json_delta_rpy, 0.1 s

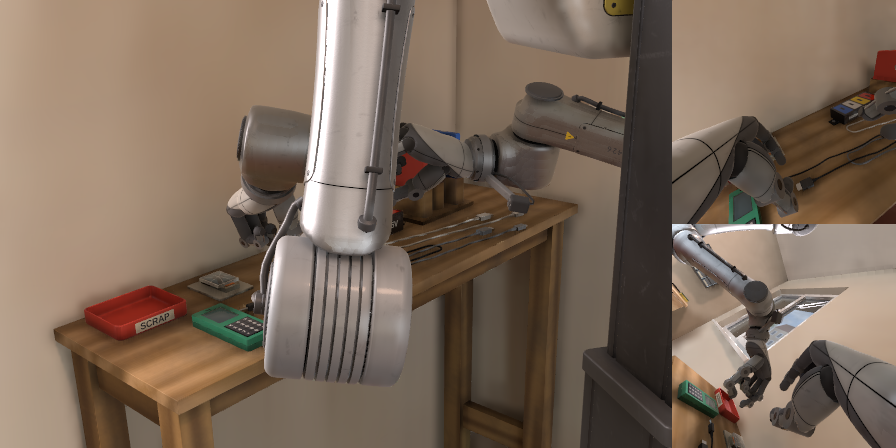R 421 175 157, 22 82 -53, -19 57 80, 15, tips 15 29 134, 17 73 136, 7 47 81, -11 44 71. L 406 293 84, 20 -28 -94, -89 -46 -5, 9, tips 17 -32 122, 18 -69 124, 7 -47 80, -11 -44 71. Base. Camera -574 415 449, 93 -18 -31, -21 -98 -4

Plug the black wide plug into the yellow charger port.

{"right": {"position": {"x": -1.0, "y": 5.4, "z": -6.9}, "grip": 0.14}, "left": {"position": {"x": 2.0, "y": 3.9, "z": -13.7}}}
